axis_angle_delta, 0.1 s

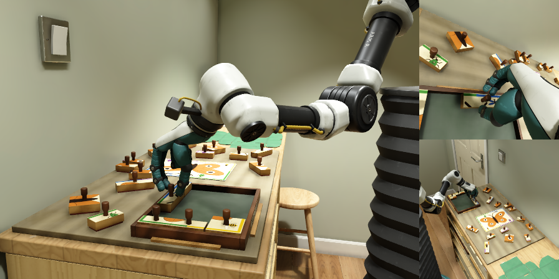R 554 -310 56, 1 -5 -100, 23 -97 5, 26, tips 15 26 124, 23 67 125, 6 68 125, -10 41 60, -22 40 54. Base. Camera 900 265 277, -59 -78 -19, -80 60 1

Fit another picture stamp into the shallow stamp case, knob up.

position: 0.0 -0.1 0.5; gripper: 2.6; thumb: 0.0 0.0 0.0; index: 0.0 0.0 0.0; middle: 0.0 0.1 0.0; ring: 0.0 0.1 0.4; little: 0.0 -0.1 0.3
base: 0.0 0.0 0.0
